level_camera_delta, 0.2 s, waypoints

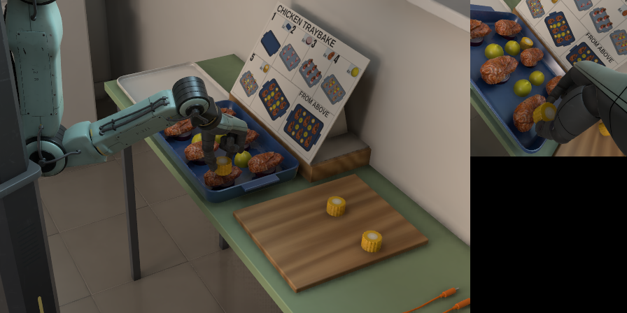R -10 952 1383, 0 100 -1, 65 1 76, 21, tips 19 29 149, 20 84 150, 8 54 76, -14 51 68. Base. Camera 1900, 1 56 83, 100 -2 0

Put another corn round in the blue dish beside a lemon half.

R470500547501481500485t501511498i502490498m500500500r500500500 B500500500
